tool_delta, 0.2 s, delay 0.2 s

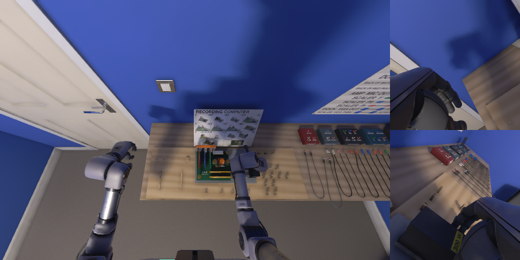R 375 840 141, 0 100 -1, 100 0 0, 52, tips 15 14 124, 24 81 126, 5 81 126, -12 41 59, -27 39 54. L -330 680 172, 0 100 0, 3 0 -100, 21, tips 15 -29 125, 22 -65 125, 5 -64 125, -11 -40 66, -27 -37 59. Base. Head 0 66. Camera 926, 0 91 41, 100 0 0

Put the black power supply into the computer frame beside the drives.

R500500470500500499498t500501500i500498500m500498500r500499507l500499505 L500500500500500500499t500500500i500500500m500500500r500500499l500500499
